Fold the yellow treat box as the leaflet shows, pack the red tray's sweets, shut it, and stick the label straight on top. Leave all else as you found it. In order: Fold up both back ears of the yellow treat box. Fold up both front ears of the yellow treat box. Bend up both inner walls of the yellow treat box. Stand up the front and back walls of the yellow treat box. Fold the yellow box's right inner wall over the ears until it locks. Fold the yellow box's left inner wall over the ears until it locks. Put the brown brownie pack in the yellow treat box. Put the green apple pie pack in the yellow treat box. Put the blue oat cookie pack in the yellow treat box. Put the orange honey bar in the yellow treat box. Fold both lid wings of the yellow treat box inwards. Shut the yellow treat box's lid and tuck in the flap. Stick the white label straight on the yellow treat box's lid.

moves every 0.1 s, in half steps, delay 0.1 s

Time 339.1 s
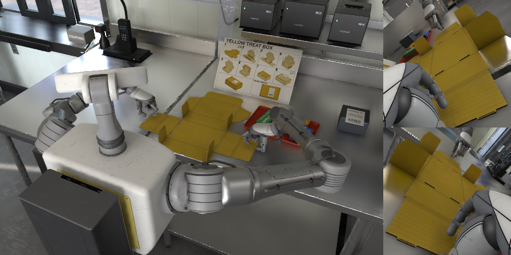C538 R570738520487599509419484557017t516527622i517574624m507547580r489543571e603671419 L451738577515599496405516526017t516473622i518427623m507453580r489457572e370693517

R491510502 L509512495
R483502505 L516504491
R477502507 L519502488
R480500508 L517500490
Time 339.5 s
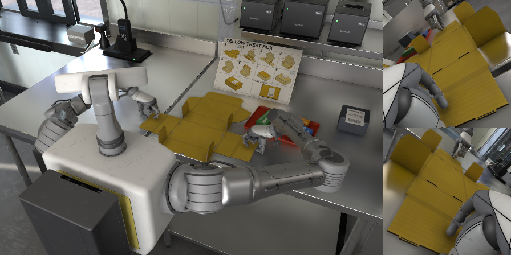C538 R569740521487599509419484557017t516528622i517574624m507547580r489543571e603671420 L453740576515599496405516526016t516473622i518427623m507453580r489457572e372694517

R484492506 L515492492e508494506
R491484505t501505500 L512484495t501495500
R494474505503502503500t501508500 L509474498500500497500t501492500
R491466505504502504500t502510499 L509464498500500494500t502490499
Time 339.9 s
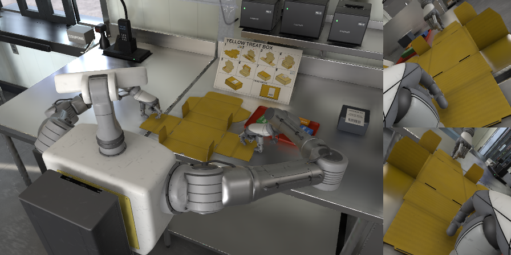C538 R566739522488599508419485557023t515521623i517574624m507547580r489543571e602671421 L455739576515599496405515526023t515479623i518427623m507453580r489457572e372693518

R485456508507500507500t502511498 L514456495498500491500t502489498
R478452512508498512500t502513498 L523450493495502486500t503487497
R468450518513500520500t503515497 L536450486493502477500t503485497
R456454523519500526500t503517497e496518504 L548454481492500470500t503483497
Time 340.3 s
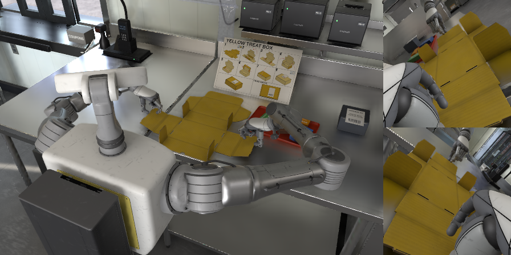C538 R565731524484598512420480557025t514519624i517574624m507547580r489543571e603669420 L457731576520598495406520526024t514481624i518426623m507453580r489457572e372691519

R443472530519500526500t504520496 L561472475490500468500t504481497
R436494534514500525500t504521497 L565496473491500473500t504480497
R455514525508500517500t502513499 L546514482494500481500t502489499
R480510510t500501502 Lt500499502
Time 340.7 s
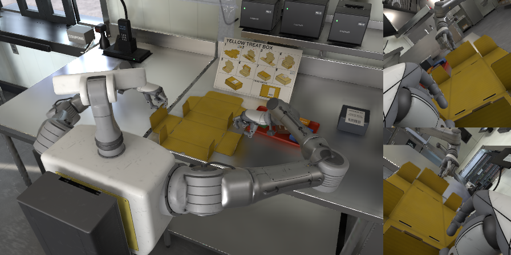C538 R556723529469592523425462554006t518538618i517574624m507547580r489543571e602673422 L467723571537592490411538525005t518462618i518426623m507453580r489457572e375695518

Rt499498502 Lt500502503
Rt499495502 Lt499505503
Rt499494502 L499494493t499506503
Rt499493502 Lt499507502
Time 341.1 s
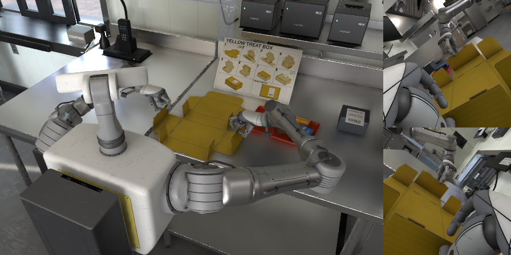C538 R553724531466591524426458553007t518537620i517574624m507547580r489543571e601675422 L470724571541591489413542524007t518463621i518426623m507453580r489457572e375697517

R503502500t499494502 L499502501t499506501
R525514488499500496500t499495501 L467514517501500507500t499505500
R549530474495500491500t499497501 L432522529504500513500
R551548478491500487500t500498500 L444490519507504523500t500502500e489458515
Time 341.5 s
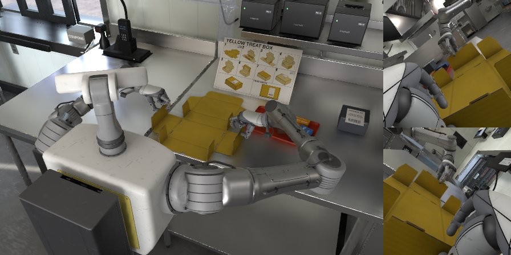C538 R555725530466591524426459553015t516529623i517574624m507547580r489543571e601675421 L468725572539591489412541524015t516472623i518426623m507453580r489457572e375697517

R533556492489500485500 L483444494510506532500e497436527
R514540501493500490500 L533422468511510536500
R506518497t500501499 L565432446511510536500t500499499
L585446433511510533500
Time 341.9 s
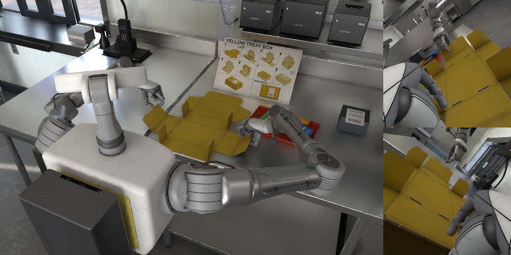C538 R562735527474595518423468555017t516527623i517574624m507547580r489543571e601677421 L462719572521598493407522530017t516473623i518426623m507453580r489457572e373686521

L588456431511510530500
L560472450508508520500
hold
hold
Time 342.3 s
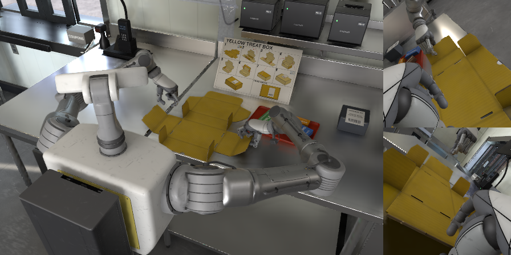C538 R563736527474595518423469555016t516528622i517574624m507547580r489543571e601677421 L477710561500600500407500537016t516472622i518426623m507453580r489457572e384679527

hold
hold
L500498497
L502498496
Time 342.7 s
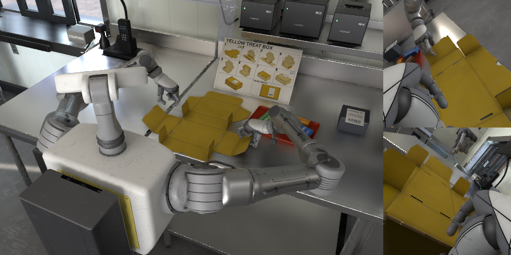C538 R563735527475595518423469555016t516528622i517574624m507547580r489543571e601677421 L477710560499600500407499537016t516472622i518426623m507453580r489457572e384679527

R500498497 L502498496
hold
hold
hold
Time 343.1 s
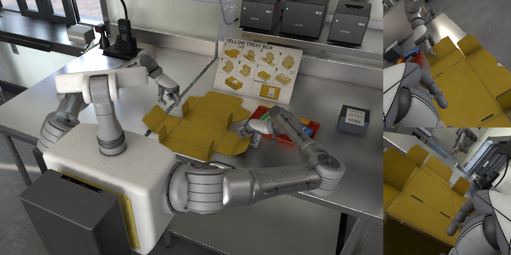C538 R563735527475595518423469555016t516528622i517574624m507547580r489543571e601677421 L478710560500600500407500537016t516472622i518426623m507453580r489457572e384679527

Lt500498501i499497501
Lt503482503i499480505m500500512r500501505
Lt508454500i499451502m498471547r499495529
Lt511438488i509431486m497416550r495455556
Lt511443478i510447482m499385514r492398536
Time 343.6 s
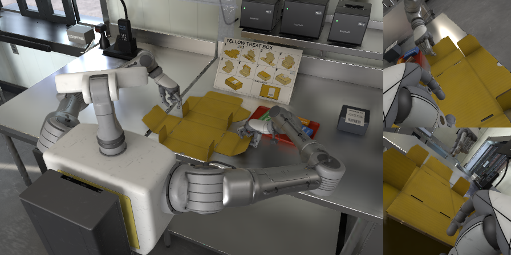C538 R563735527475595518423469555016t516528622i517574624m507547580r489543571e601677421 L478710560500600500407500537010t520444626i516392629m505443614r489457590e384679527

Lm500409482r493395503
Lt504484487i505490491
Lt502492492i503492492
Lt501496496m500497497r500493494
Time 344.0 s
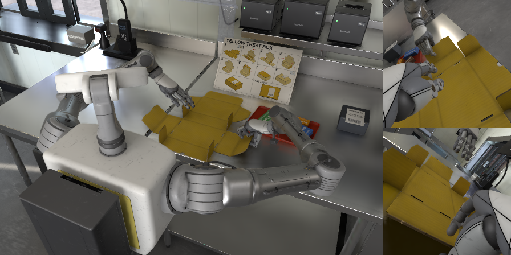C538 R563735527475595518423469555016t516528622i517574624m507547580r489543571e601677421 L478710560500600500407500537039t530398604i527350609m504336612r481348610e384679527

L506512489r500497497
L525538474503500500500
L540562461506500503500r500498498
L547572457506502503500r500497497
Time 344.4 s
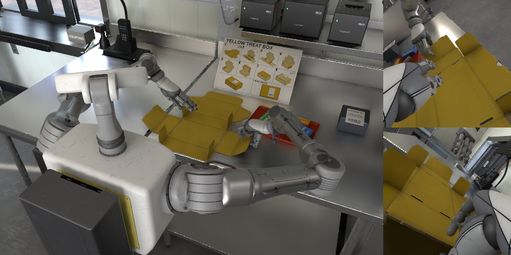C538 R563735527475595518423469555016t516528622i517574624m507547580r489543571e601677421 L481715557499600501407499537039t530395601i528345605m504334610r481346609e385681527

L549572456506502503500
L546572455507502502500r500498497
L545572457507500502500
L546572455507502502500r500501500
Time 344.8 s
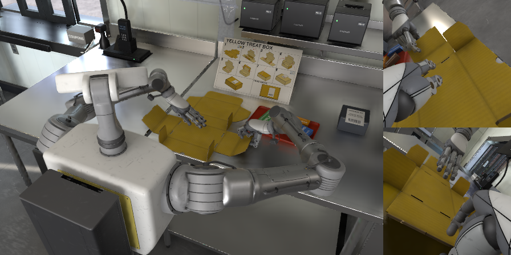C538 R563736527475595518423469555016t516528622i517574624m507547580r489543571e601677421 L491730549497600505408495538039t530395601i528345604m504334610r481343604e390690525

L537564464
L518548481
L497538497
L487534504
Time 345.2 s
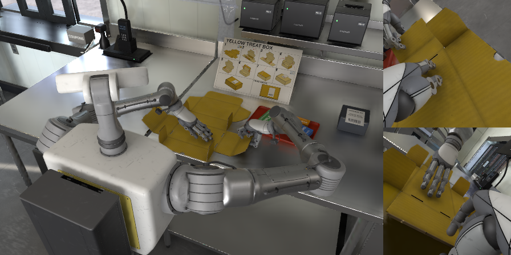C538 R563736527475595518423469555016t516528622i517574624m507547580r489543571e601677421 L497742544495600507408493538040t530395601i528345604m504334609r481344605e395698522

L484528503m501502503
L489520502t500501501m501504505r500501502
Lt500501502i501503503r500501502
Lr500501502
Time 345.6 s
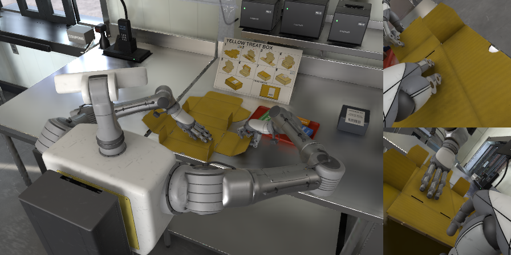C538 R563735527475595518423469555016t516528622i517574624m507547580r489543571e601677421 L496745544499600506408497538041t531393598i528342601m504329603r481342604e394700521

L494512500502500509500i501504505m501506508
R490498501 Lt498507508m501507509r500502502
R477496505 Lt498506507m502508510r500501501
R469490507497498497500e495488521 Lt500502502i501505506m502509511r500501502
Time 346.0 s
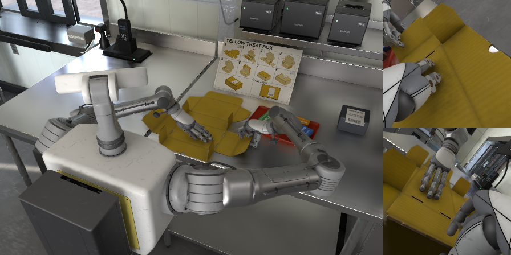C538 R562735527475595518423469555016t516528622i517574624m507547580r489543571e601677421 L496745544500600506408497538041t531393598i529343602m504329603r481343604e393700520

R467478508495498491500e497468524 Lt499504504i501505506m502510512r500502502
R467466508493500490500 Lt499505505r500502502
R466460507492500488500 Lt499504504i501506506m501511513r500501500
R461456508489500485500 Lt499505506m501512514r500502502
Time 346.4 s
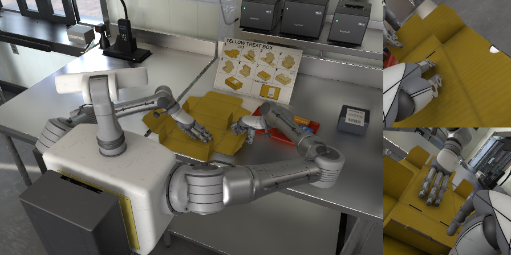C538 R556731529479597515421475556017t516527622i517574624m507547580r489543571e601672425 L496745544500600506408498538042t531395599i529343603m505330604r481343605e393700520

R453448513485500481500t500501500 Lt499503505i501506506m502513514
R441444521485500478500 Lt498506507i501506507m502514515r500502503
R429442526487500480500 Lt499504505i500506507m501515515r500501501
R419450530488500484500t501506500e463452569 Lt499503504m501515515r499500500e514496503
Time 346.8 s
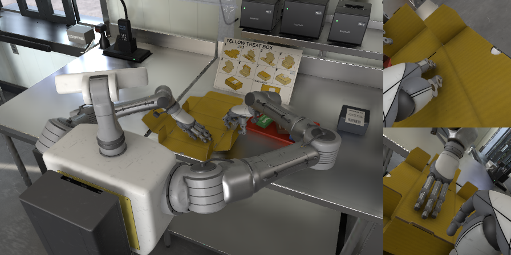C538 R547721531493600505419491558021t515523623i517574624m507547580r489544572e599661433 L496745544501600506408498538041t530396601i530346605m505332607r481345607e393700520

R411462533492500488500t501508499e457460572 Lt499503504i500504505m501515515
R422478530496502493500t502510499r500499499 Li499503503m500514515r500498498
R451494515t502513498 Lt499502503m500515515
Rt503516498
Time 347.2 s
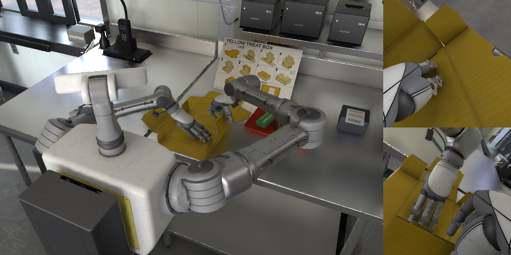C538 R533714538501600500418501558026t514518623i517574624m507547580r489545573e591652445 L496745544502600506408499539040t530396602i530347607m506333609r481344606e393700520

R495508494500500503500t503518498r500498498 Li499502502
Rt503519497 Lt499503504m499515515
Rt503519497 Lt499502502i499501501m499515515
Rt503519497 Lm499516515
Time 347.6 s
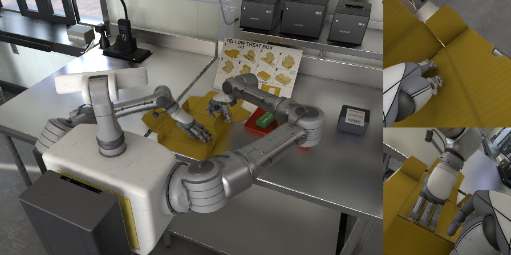C538 R532713538502600500418501557021t515523623i517574624m507547580r489544570e590651447 L496745544502600506408499539039t530396602i530347607m505333609r481343605e393701520

R495508494t503517497r501498500 Li499500501m499516515
R498478489500498503500r501498501 Li498500501
R500438479501492501500t501507498 Li498500500m499517516
R491430454504490499500t501506498 Li498500500
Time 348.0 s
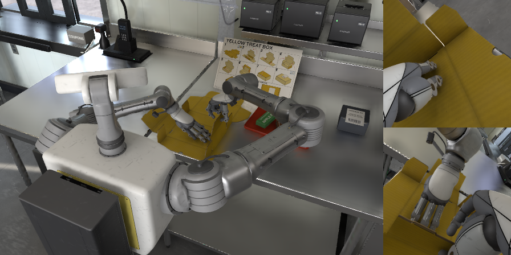C538 R532712537501600499417501556012t517533623i517574624m507547580r490543571e590651446 L496745544502600506408500539040t530396601i529346606m506333608r481343605e393701520

R481452425507492493500t501504498 Lt500502502
R472492409507494493500t500498500r499501500e532476446 Lm499518516
R470516408506496492500t499496500 Li499500499
R467532411506498492500t499494501 Li500500499m499518517
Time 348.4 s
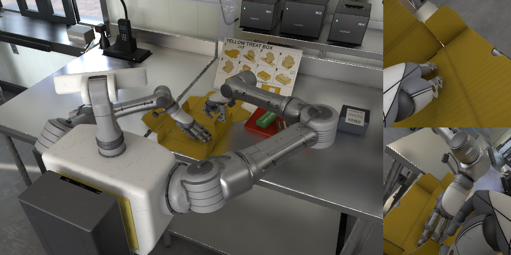C538 R528704522505600505414502551007t518537620i517574624m507547580r489542571e596645438 L496745544502600506408499539040t530397602i528346607m505334609r481343605e393701520

R467540413506498492500t499493501 Li500499498
R474558429505498493500t499494501 Lm499518517
R483576451503500494500t499495501 Li500499497
R491562476501500499500 Li500498496
